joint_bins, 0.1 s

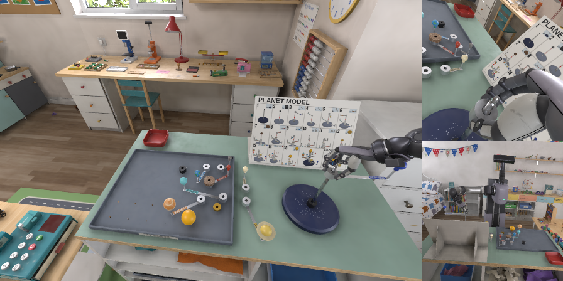R joints 113 91 74 80 -56 -74 -26, 437 -418 1007, -13 36 -93, 94 33 0, 22, tips 15 21 104, 20 55 106, 6 56 105, -9 36 47. Torso joints 758. Base. Head -8 41. Camera 133 -14 1439, 75 -10 -65, -14 -99 0

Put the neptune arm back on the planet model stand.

123 128 122 129 132 137 121 24 128 128 128 128 128 128 128 128 128 128 128 128 128 128 128 128 128 128
